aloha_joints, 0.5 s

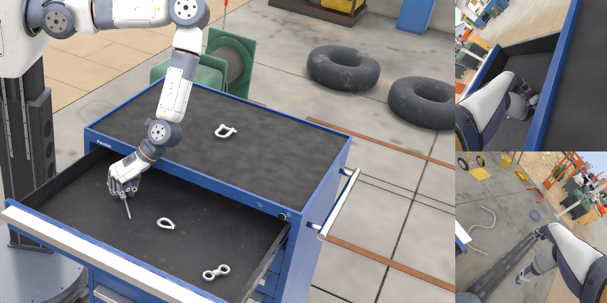R joints 110 15 -86 115 74 -96 98, 449 38 1198, 0 0 -100, 100 0 0, 96, tips 15 -12 123, 21 106 124, 4 106 125, -13 107 122, -28 104 102. L joints 8 104 -66 110 -17 29 57, 262 442 869, 0 0 -100, -42 91 0, 14, tips 15 -26 124, 15 -67 125, 6 -43 74, -9 -40 66, -21 -39 60. Torso joints 773. Base. Camera 1444 745 1835, -84 -2 -55, -10 99 12
[0.132, 1.820, -1.152, 1.911, -0.290, 0.510, 0.991, 0.14, 0.015, -0.026, 0.124, 0.015, -0.067, 0.125, 0.006, -0.043, 0.074, -0.009, -0.040, 0.066, -0.021, -0.039, 0.060, 1.913, 0.268, -1.507, 2.007, 1.297, -1.676, 1.715, 1.00, 0.015, -0.012, 0.123, 0.021, 0.106, 0.124, 0.004, 0.106, 0.125, -0.013, 0.107, 0.122, -0.028, 0.104, 0.102, 0.773, 0.000, 0.000, 0.000]

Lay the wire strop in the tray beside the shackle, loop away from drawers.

[0.212, 2.021, -1.143, 2.036, -0.259, 0.592, 1.054, 0.00, 0.016, -0.040, 0.121, 0.017, -0.053, 0.121, 0.007, -0.043, 0.068, -0.009, -0.040, 0.061, -0.020, -0.040, 0.055, 1.913, 0.270, -1.506, 2.009, 1.298, -1.676, 1.715, 1.00, 0.015, -0.012, 0.123, 0.021, 0.106, 0.124, 0.004, 0.106, 0.125, -0.013, 0.107, 0.122, -0.028, 0.104, 0.102, 0.773, 0.000, 0.000, 0.000]
